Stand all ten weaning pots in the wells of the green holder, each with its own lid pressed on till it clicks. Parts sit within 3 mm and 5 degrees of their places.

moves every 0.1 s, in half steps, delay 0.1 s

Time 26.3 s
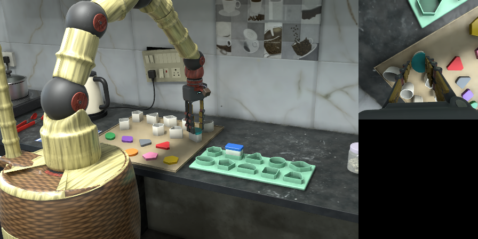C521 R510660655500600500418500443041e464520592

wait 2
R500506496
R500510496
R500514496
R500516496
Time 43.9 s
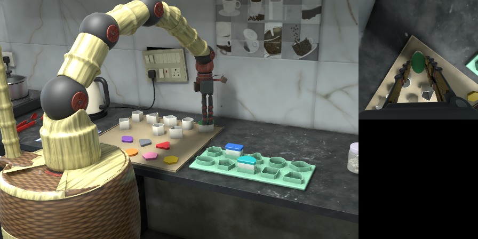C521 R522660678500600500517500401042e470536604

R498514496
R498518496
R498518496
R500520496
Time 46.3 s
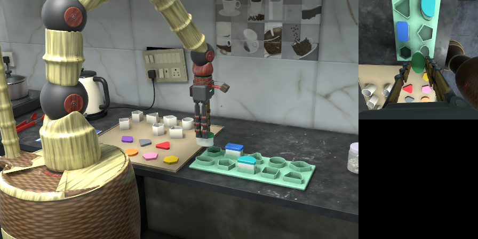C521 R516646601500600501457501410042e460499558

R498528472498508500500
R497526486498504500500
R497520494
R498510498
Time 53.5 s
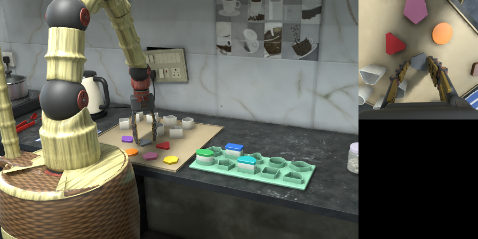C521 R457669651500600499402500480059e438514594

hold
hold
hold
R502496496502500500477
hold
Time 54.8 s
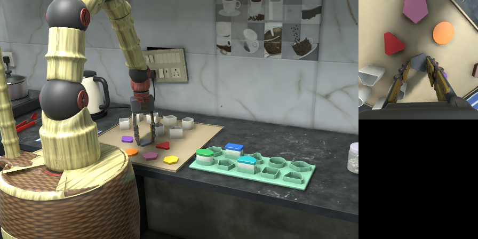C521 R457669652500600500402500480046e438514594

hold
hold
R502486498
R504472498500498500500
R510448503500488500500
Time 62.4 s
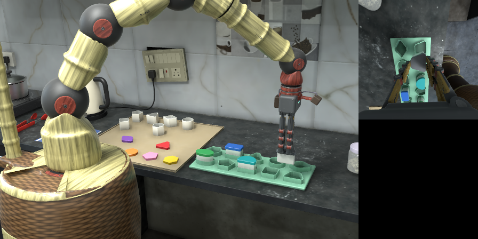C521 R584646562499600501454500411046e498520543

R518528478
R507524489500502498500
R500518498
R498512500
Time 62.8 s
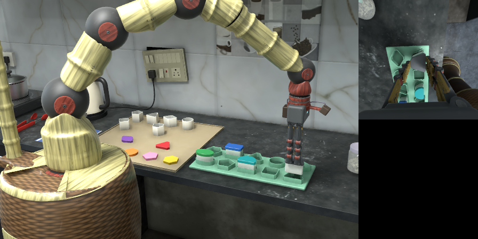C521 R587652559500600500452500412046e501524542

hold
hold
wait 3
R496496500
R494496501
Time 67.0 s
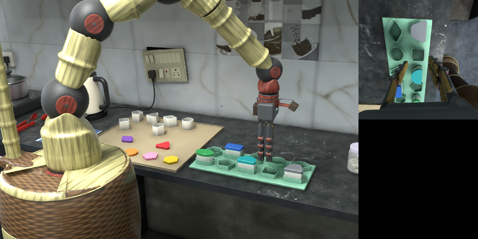C521 R560651573501600500462500407062e486511548

R375498559500486502500
R373496560500488502500
R373496560500488502500
R375496559500486502500
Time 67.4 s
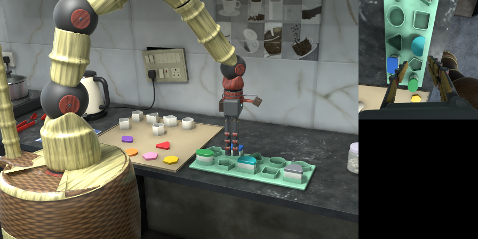C521 R533651586501600499471500404062e471503554

R375496559502486502500
R375498559502486502500
R375498559500486502500
R375498559500486504500
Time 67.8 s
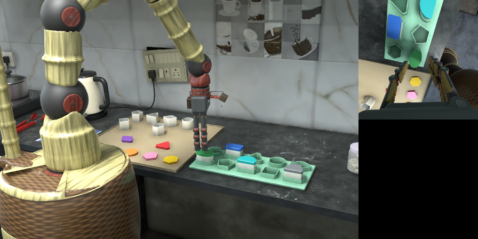C521 R507651599502600499481500402062e457499559

R375498559502486504500
R375496559502486502500
R375496559500486502500
R375496559500486504500
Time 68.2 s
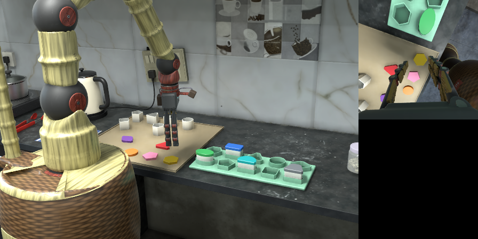C521 R481651612502600499492499400062e444496564

R377498559502486504500
R377498559502486504500
R377498559502486504500
R377498561502486504500
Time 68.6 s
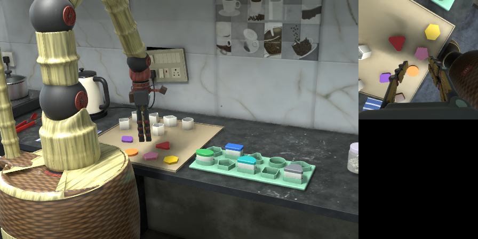C521 R454651625501600500502500400062e432496570

R377500561500486504500
R377502559500486502500
R379508559502486502500
R381516559502486504500
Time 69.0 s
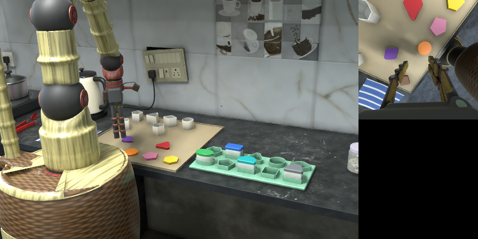C521 R428652638502600499512499401062e421498577

R390528554500486504500
R406536547502488504500
R429538534502490504500
R450532525502492504500
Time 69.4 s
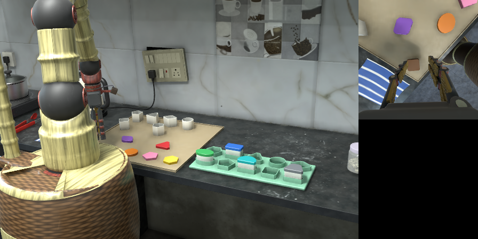C521 R408660648501600499521499402062e411505587

R471522515
R488514505
R496506500
hold
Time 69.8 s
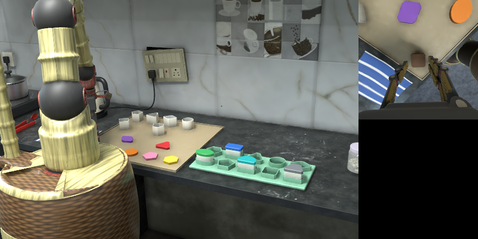C521 R404664650500600500523500403062e409508591

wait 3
R502496498
R504496498
hold
hold
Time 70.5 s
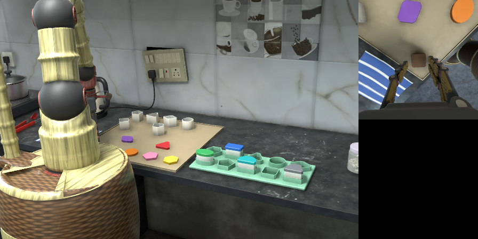C521 R404664650500600500523500403062e409508591

R502496496
hold
R502498498
R500502498
R498508498
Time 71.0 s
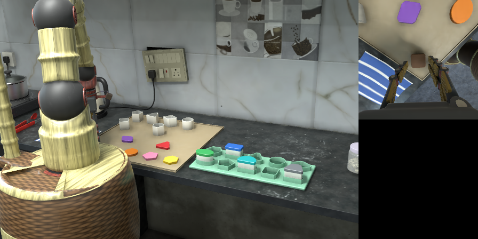C521 R404664650500600500523500403062e410508591

R498514496
R500518496
R502516496
R502512498
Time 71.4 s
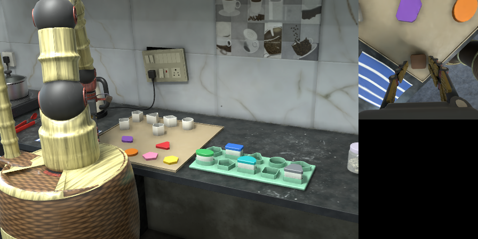C521 R404668650500600500523500403062e409511593

hold
R500498498
hold
hold
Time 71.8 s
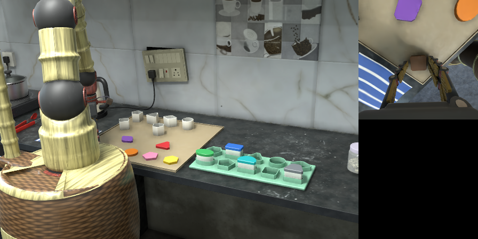C521 R404669650500600500523500403062e409512594

R500496498500500500476
hold
hold
hold
hold
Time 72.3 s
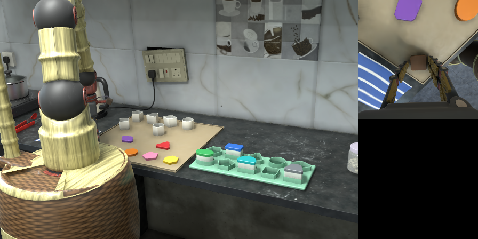C521 R404669650500600500523500403055e409512594

hold
hold
hold
hold
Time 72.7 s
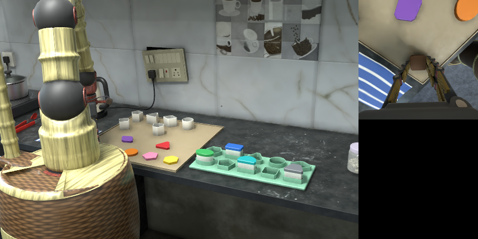C521 R404669650500600500523500403048e409512594

hold
R502484498
R504468504
R510442521
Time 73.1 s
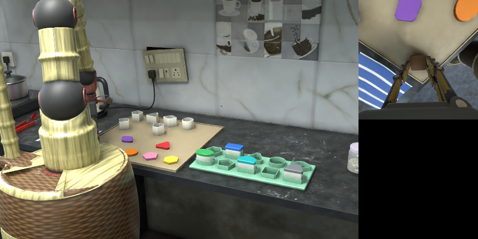C521 R404666651500600500523500403048e409510592

R520428540500502500500
R533428575500504500500
R545442600498504500500
R551464618498504500500
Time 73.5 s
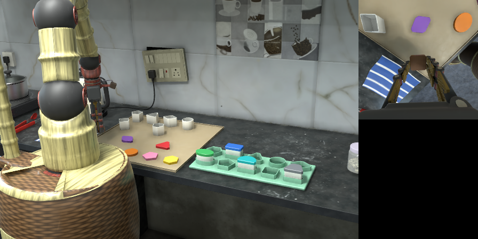C521 R411653665500600500521500402048e413507593

R551484620502506498500
R548498606502506498500
R540506591504504500500
R532510567504504500500
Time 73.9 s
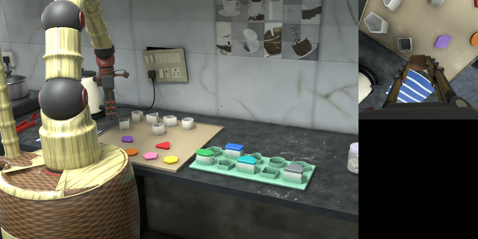C521 R421652689500600499517499402048e418517606

R522512546
R512510525
R505506512502502500500
hold
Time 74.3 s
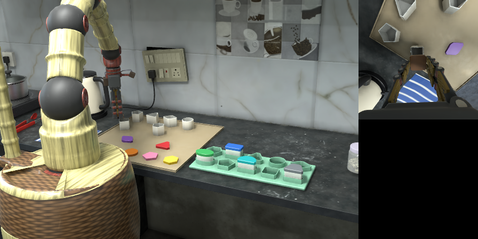C521 R424655696500600499516499401048e420523611

hold
hold
hold
hold
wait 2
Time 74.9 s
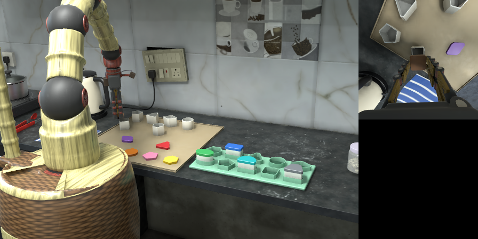C521 R424655696500600500515500401048e420523611

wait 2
R508498497
R514498499
R522502500
R524504502
R520508500
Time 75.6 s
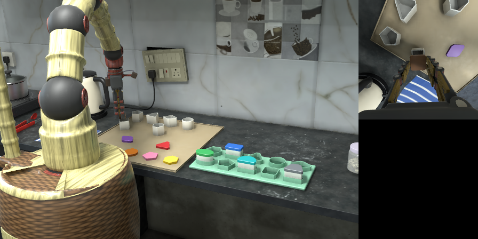C521 R427656697500600500515500401048e422524612

R512510499
R506510497
R502508496
R500506496
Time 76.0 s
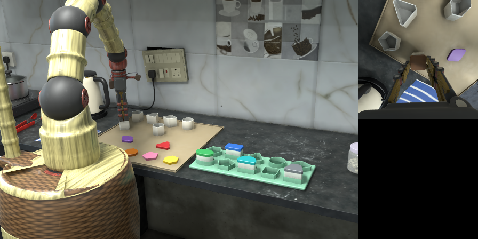C521 R430658697500600500515500401048e423526613

R500508496
R502506498
R502504498
hold
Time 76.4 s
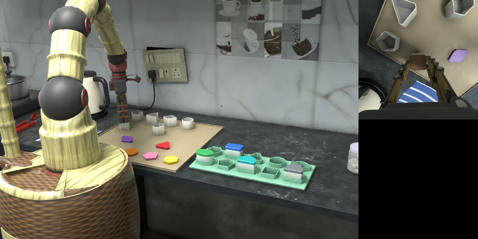C521 R430660697500600500515500401048e423527614

hold
hold
R500506496
R500510496
R500514496
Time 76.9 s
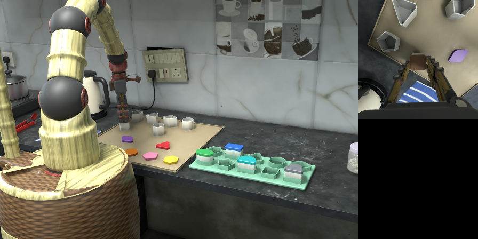C521 R430660697500600500515500401048e423527614

R499518494
R500518496
R500520496
hold
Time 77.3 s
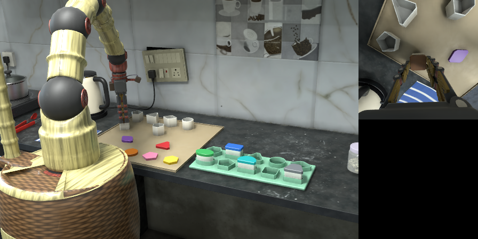C521 R430660697500600500515500401048e423528615

hold
hold
R501496494
R501468494
R505438490502502500500
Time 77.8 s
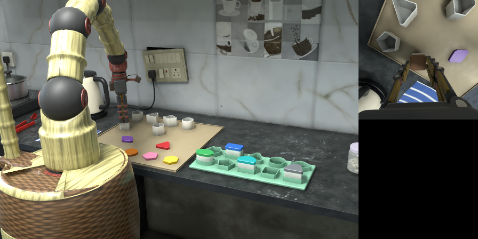C521 R430659697500600500515500401048e423526613

R513416483
R535422461500506500500
R557440443498508500500
R580466427498510500500
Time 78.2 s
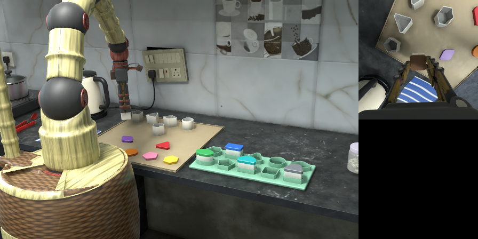C521 R436644690500600501512501401048e425514604

R595482415498512500500
R602492407498514500500
R602494405498514500500
R602496403498512498500
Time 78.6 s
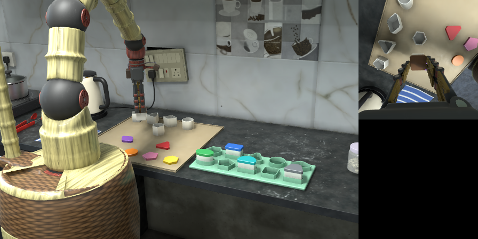C521 R457642672499600501502501400048e435507592

R602496405498512498500
R602498407500514498500
R604498404500514498500
R604498404498512498500
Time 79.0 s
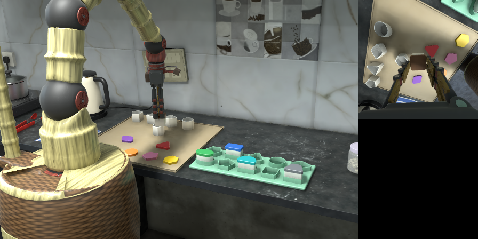C521 R479642652500600501492501400048e444502581

R604498404498512498500
R602498405498514498500
R602498405498514498500
R604496406498512498500
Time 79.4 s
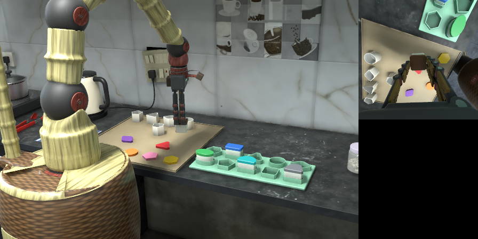C521 R500642632499600501483501402048e453500572

R604498406498512498500
R604498406500514498500
R604498404500514498500
R604496404498512498500
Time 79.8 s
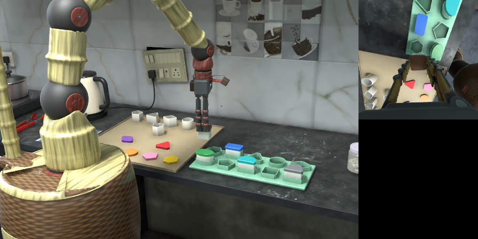C521 R522642612499600501473501404048e463501563

R602496407498512498500
R602498409498514498500
R602500407498514498500
R602498407498512498500
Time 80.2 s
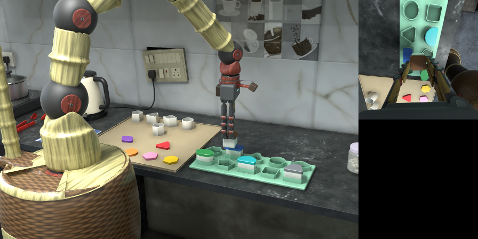C521 R544642592499600501464500407048e474504555

R600498409498512498500
R589504418498512498500
R576512429500512498500
R559520447500510496500
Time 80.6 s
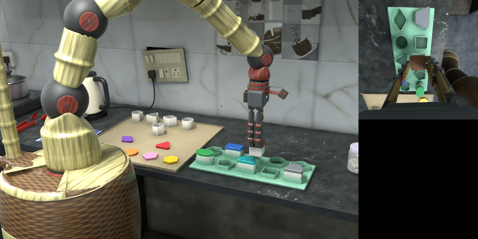C521 R563644574499600501456500410048e485509548

R541528462498508496500
R522530480
R509528491500502498500
R502520496
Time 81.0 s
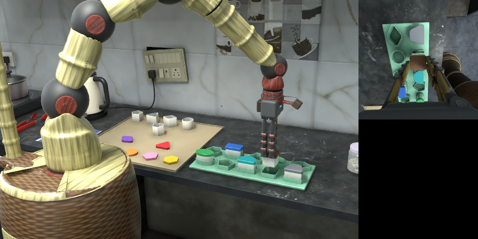C521 R569650569500600500453500412048e491514546

R498512498
hold
hold
R498496500
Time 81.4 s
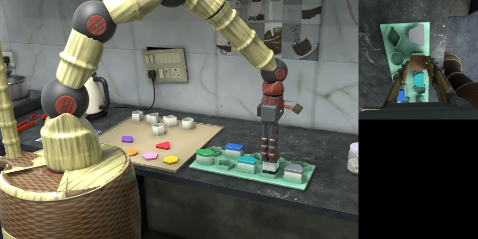C521 R569652568500600500452500412048e492515546

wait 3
R496496500
R494496501
hold
hold
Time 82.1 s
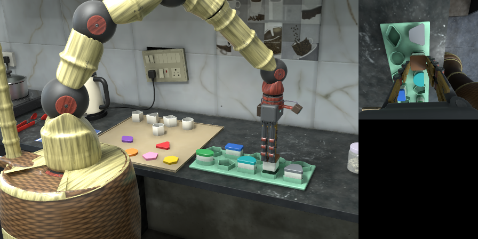C521 R569652569500600500452500412048e491515547

hold
R496500498
R496506498
R496512498
R496518498
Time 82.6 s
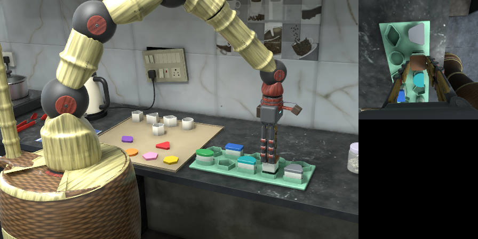C521 R569654569500600500452500412048e492516547

R496520498
R498520500
R498514500
R498508500
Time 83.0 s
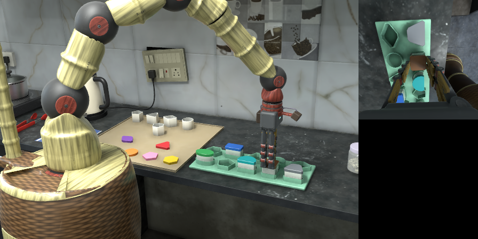C521 R569659569500600500452500412048e494519547

hold
R496504498
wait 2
R496500498500500500515
R496498498
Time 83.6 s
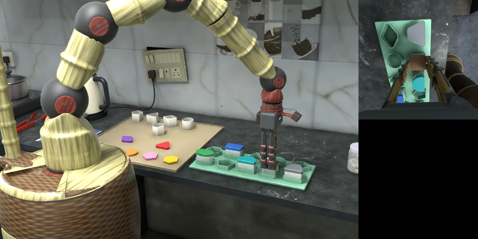C521 R569659569500600500452500412048e494519547

hold
hold
hold
hold
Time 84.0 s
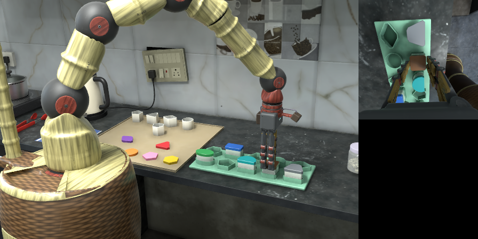C521 R569659568500600500452500412058e494519547

hold
hold
R490486505
R481476512500502500500
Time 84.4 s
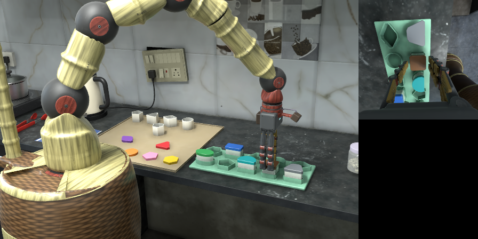C521 R568659569500600500452500412063e493518547

R458464526500504500500
R431464542500506500500
R409470562500508500500
R392482574500508500500
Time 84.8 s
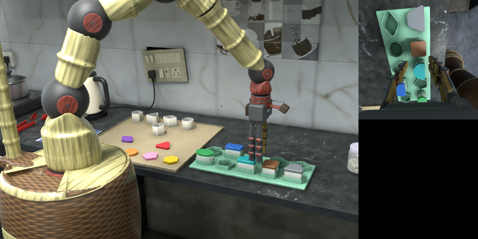C521 R556652578501600500449500414063e484511551

R387490578500508502500
R384496577500510502500
R385496579500510502500
R383498579500510502500
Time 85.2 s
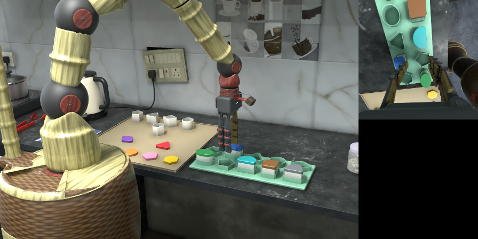C521 R532652595501600500443500418063e471505559

R383496579500508502500
R385496579502508502500
R385496579502510502500
R384498577502510502500
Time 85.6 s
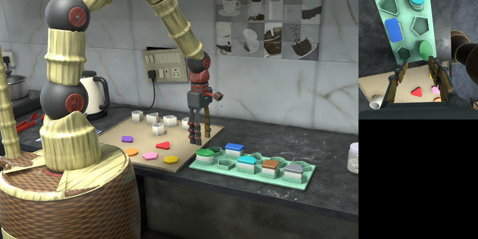C521 R507651612501600499437500422063e458502566

R385498579502508502500
R385498579500508502500
R387496580500510502500
R387498580502510502500
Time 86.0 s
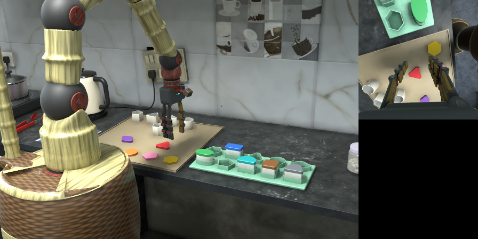C521 R483651629501600499432500427063e447501574

R387498580502510502500
R387500578502510502500
R387508578502508504500
R390518576502508504500
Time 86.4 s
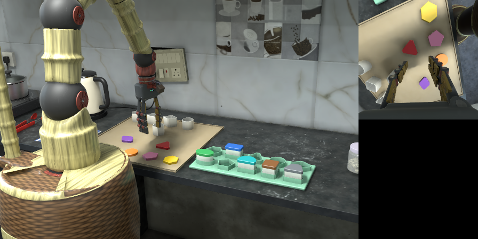C521 R459652646501600499427500432063e436503583

R400528569502510502500
R413534560502508502500
R434536546502506502500
R455532532502506502500
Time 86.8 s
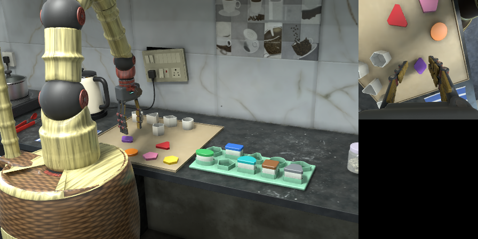C521 R440660660501600499423500436063e427510594

R473524516
R489514507
R498504500502500502500
R500500498
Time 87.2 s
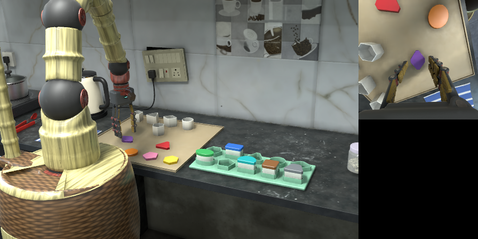C521 R436664662501600500422500437063e426513597

hold
hold
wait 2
R504498496
hold
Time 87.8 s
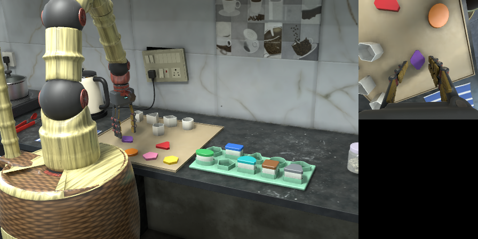C521 R436664662500600500422500437063e426513597

R504496496
hold
hold
R500502498
